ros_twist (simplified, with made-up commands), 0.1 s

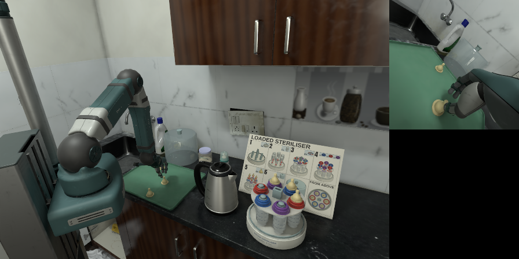R 361 391 70, 10 12 -99, 63 76 16, 21, tips 15 29 124, 24 65 126, 6 65 125. Base. Camera 164 -662 752, 33 86 -38, 92 -38 -7

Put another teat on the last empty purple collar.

twist: {linear: {x: 0.004, y: 0.001, z: -0.073}, angular: {x: 0.00, y: 0.00, z: 0.00}}
gripper: {position: 0.021}
thumb: {thumb_x: 0.000, thumb_y: 0.000, thumb_z: 0.000}
index: {index_x: 0.000, index_y: 0.000, index_z: 0.000}
middle: {middle_x: 0.000, middle_y: 0.000, middle_z: 0.000}
cmd_vel: {linear: {x: 0.000, y: 0.000}, angular: {z: 0.00}}
